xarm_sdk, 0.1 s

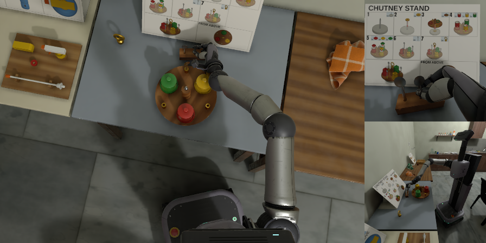R 725 -89 69, 50 54 -67, 73 -68 0, 0, tips 12 30 104, 15 45 106, 6 37 56, -8 35 50. Base. Camera 210 71 1411, 19 -4 -98, -21 -98 0
arm.set_servo_cartesian([725.3, -88.7, 69.3, -179.8, -47.6, 46.7])
arm.set_gripper_position(0)
arm.move_thumb(12.4, 29.9, 104.4)
arm.move_index(14.7, 44.5, 105.9)
arm.move_middle(5.6, 36.6, 56.0)
arm.move_ring(-8.1, 34.8, 49.8)
base.move(0.0, 0.0, 0.0)

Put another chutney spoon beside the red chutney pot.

arm.set_servo_cartesian([725.5, -88.3, 83.0, -179.9, -47.6, 46.7])
arm.move_thumb(13.6, 38.0, 101.9)
arm.move_index(15.2, 36.8, 103.0)
arm.move_middle(5.6, 36.5, 55.5)
arm.move_ring(-8.0, 35.0, 49.4)
base.move(0.0, -0.1, 0.0)
